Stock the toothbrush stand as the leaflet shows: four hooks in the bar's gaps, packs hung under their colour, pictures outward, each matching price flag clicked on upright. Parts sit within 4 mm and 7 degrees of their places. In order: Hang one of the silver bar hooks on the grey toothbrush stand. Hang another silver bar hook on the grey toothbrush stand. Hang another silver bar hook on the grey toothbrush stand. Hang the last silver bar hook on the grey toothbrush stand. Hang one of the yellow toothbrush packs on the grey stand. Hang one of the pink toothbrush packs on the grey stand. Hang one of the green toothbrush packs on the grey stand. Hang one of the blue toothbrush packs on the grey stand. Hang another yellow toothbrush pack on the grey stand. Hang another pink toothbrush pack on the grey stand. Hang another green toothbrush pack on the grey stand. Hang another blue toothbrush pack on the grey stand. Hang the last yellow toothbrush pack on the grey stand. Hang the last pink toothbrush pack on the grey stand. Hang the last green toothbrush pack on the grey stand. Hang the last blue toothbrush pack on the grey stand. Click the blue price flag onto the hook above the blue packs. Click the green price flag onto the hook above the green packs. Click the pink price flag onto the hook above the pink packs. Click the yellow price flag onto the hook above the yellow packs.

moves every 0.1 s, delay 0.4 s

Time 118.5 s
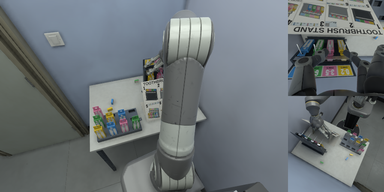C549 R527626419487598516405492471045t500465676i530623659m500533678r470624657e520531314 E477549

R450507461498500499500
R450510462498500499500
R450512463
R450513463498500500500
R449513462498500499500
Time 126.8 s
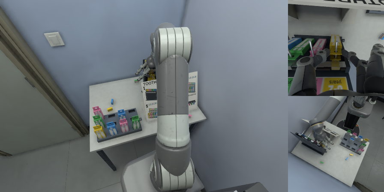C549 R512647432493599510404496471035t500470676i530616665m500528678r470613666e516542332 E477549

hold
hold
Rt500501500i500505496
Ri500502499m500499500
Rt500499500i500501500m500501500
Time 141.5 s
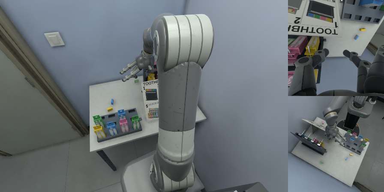C549 R488632408478596514408484464045t500465676i530625657m500533678r470624657e515529309 E477549

R453507453499502501500
R454508453500503500500
R454508453500503500500
R454509453499502501500
R455510454500502501500
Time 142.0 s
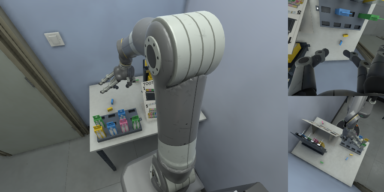C549 R460634385477596513408483465045t500465676i530625657m500533678r470624657e511524295 E477549

R457511456500503500500
R464514462
R473515472499501501500
R485513484
R494509493
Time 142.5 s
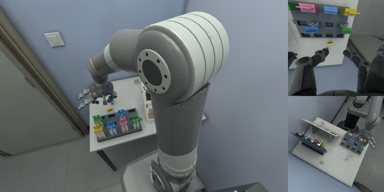C549 R434639359478596515406484470045t500465676i530625657m500533678r470624657e508523287 E477549

R498505498
hold
R500500500500500500500
hold
hold
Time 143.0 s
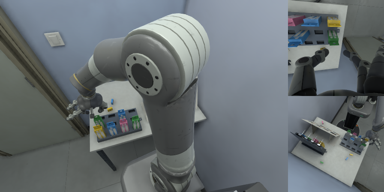C549 R424646348478597515406483471045t500465676i530625657m500533678r470624657e504523288 E477549

R500509500
R500518500500501500500
R500520500
R501518500
R501516499
R501513499
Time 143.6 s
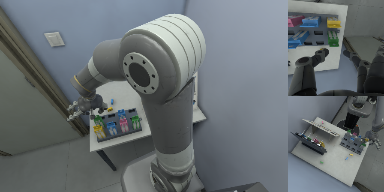C549 R424649348478597515406483472045t500465676i530625657m500533678r470624657e503524289 E477549

R500508500
hold
hold
hold
hold
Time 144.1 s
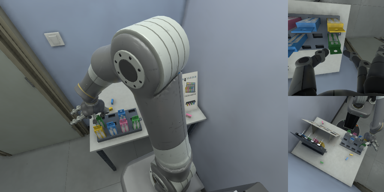C549 R424658348479597515405483472045t500465676i530625657m500533678r470624657e499526293 E477549

Rt500506499m500495500
hold
Rt500506500
Rt500504500m500495500
Rt500502500i500499501m500496499r500498502
Rt500502499i500496504m500495498r500493506
Rt500504499i500494505m500493498
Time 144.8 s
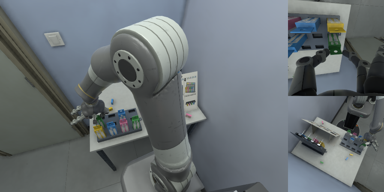C549 R424658348479597515405483472037t500469676i530625657m500530678r470624657e498526293 E477549

Ri500493506m500494499r500492506
Ri500494504r500493505
Ri500494504r500493505
Rr500493505
R500495500i500493504
R500487500
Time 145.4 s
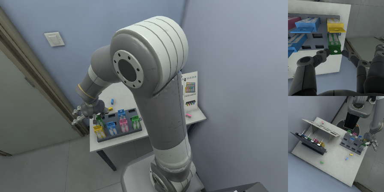C549 R424658348479597515405483472035t500470676i530619662m500528678r470618663e498526293 E477549

R500478500
R500472500
R503469503
R509467508
R518464516
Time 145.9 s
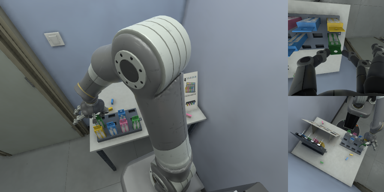C549 R424655348479597515405483472035t500470676i530610668m500528678r470609669e500525292 E477549

R529462525
R537462531500500500500
R540462533501500501500
R542463532
R545464530
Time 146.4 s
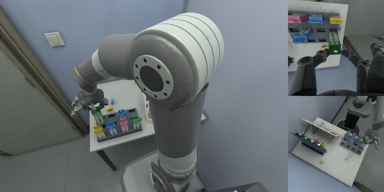C549 R428638351478596515405483472035t500470676i530609668m500528678r470609669e508522284 E477549

R547465528499500498500
R548466527
R548466526499501499500
R549466526
R550467526499501499500
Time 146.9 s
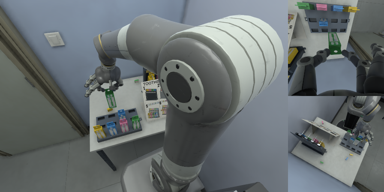C549 R450617368476596516406482472035t500470676i530608668m500528678r470609669e517521277 E477549

R549469527498501499500
R549472530
R549476534
R550483538
R549492541501500499500
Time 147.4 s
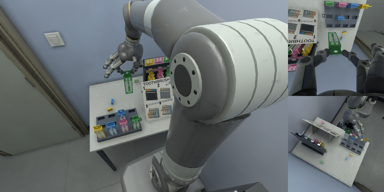C549 R477598382477596515406482472035t500470676i530608668m500528678r470609669e519521277 E477549

R549501542502500500500
R549509542503500500500
R548517540502500499500
R548523537501500498500e504516541
R546529532499500496500
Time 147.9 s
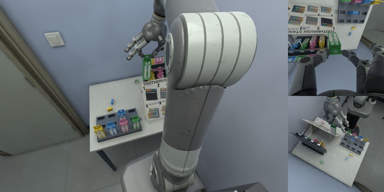C549 R504586401478596514406482473035t500470676i530608668m500528678r470609669e518523293 E477549

R542535525497500494500
R535543517495502494500
R526552509493504496500
R518558502494507500500
R513561497498509503500
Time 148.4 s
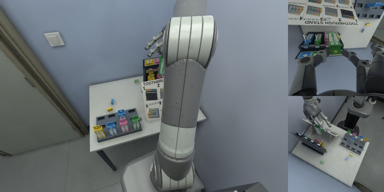C549 R530596422480597514405485472035t500470676i530608668m500528678r470609669e521532316 E477549

R513559498501508503500
R515554504502504502500e505512514
R515544510505498501500
R515529511508492501500
R511514507509492502500
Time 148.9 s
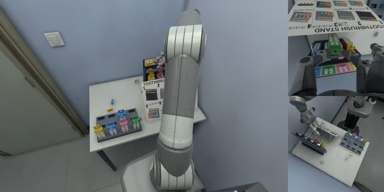C549 R544625426483598506403484482035t500470676i530608668m500528678r470609669e524540329 E477549

R506506504506495501500
R501502502503497500500
hold
R500500500
hold
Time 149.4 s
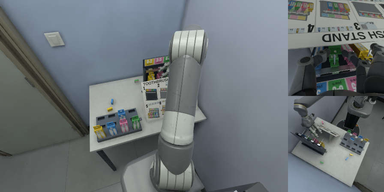C549 R552645430479597513405482476035t500470676i530608668m500528678r470609669e530545335 E477549

hold
R500499500
hold
hold
hold
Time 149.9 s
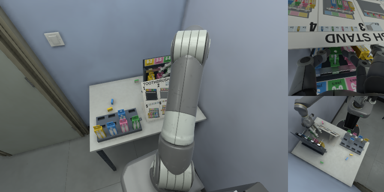C549 R552645431478596515405483473035t500470676i530608668m500528678r470609669e530545335 E477549

R498501506501498500500m500495499
R496502513501497500500t500503499i500501500m500496499r500501499
R495502517i500503499r500502498
R495501518i500503498r500503498
R495500518i500503498m500497499r500504497
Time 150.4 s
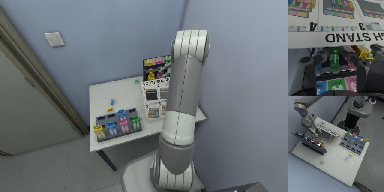C549 R552645431478596515405483473035t500470676i530608668m500528678r470609669e530545335 E477549

R495500517i500503498r500504498
R496502513i500503498r500503498
R497503508t500502499
Ri500502499r500501499
R500500501
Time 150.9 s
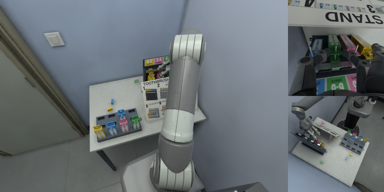C549 R550646440478596515406483470035t500470676i530611667m500528678r470611667e531551341 E477549

Rt500502500i500501499r500502499
hold
hold
Ri500501499r500501499
hold
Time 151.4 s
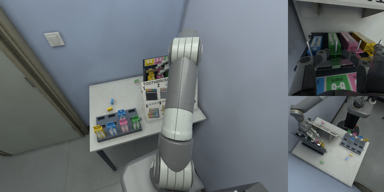C549 R549647443478596515406483470035t500470676i530616664m500529678r470615665e531554343 E477549

hold
Rr500499500
Rm500498500r500499500
Rt500501500m500499500
Rt500499500m500501500r500501500
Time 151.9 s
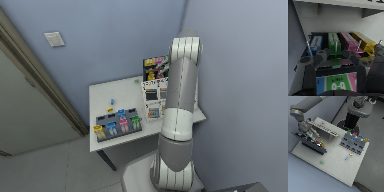C549 R549647444478596516406483470035t500470676i530616664m500528678r470617664e531554343 E477549

Rt500497500m500502500r500501500
Rt500496500m500503500
Rm500503500
Rt500497500i500503498r500503498
Ri500506496r500505496
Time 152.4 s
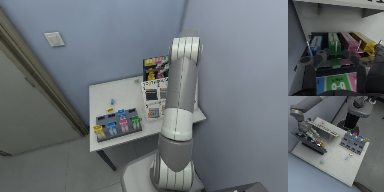C549 R549647443478596516406483470036t500470676i530616664m500529678r470616663e531554343 E477549

Ri500507495r500506495
Ri500505496r500504496
Rr500503497
Ri500501499r500502498
Ri500501499
